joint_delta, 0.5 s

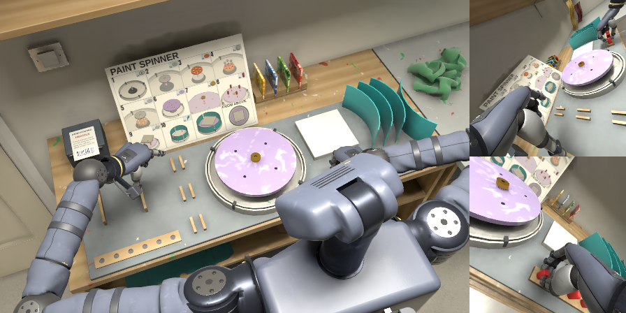R joints 95 68 -121 138 31 -64 87, 417 -233 54, 0 0 -100, 100 3 0, 10, tips 15 35 124, 24 60 125, 7 59 125, -10 40 60, -21 39 54. L joints 65 78 -64 109 108 -46 -29, 517 287 179, 16 -19 -97, -63 74 -25, 72, tips 15 13 123, 16 -105 124, 6 -43 74, -10 -40 67, -21 -39 60. Torso joints 675. Base. Camera -208 246 1199, 56 -15 -82, -30 -95 -3

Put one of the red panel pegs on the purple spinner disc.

R533514520518554483471490t502515495i499492497m500495498r500501498l500501498 L500501500501501500500501t500500500i500500500m500500500r500500500l501501501 B500500500
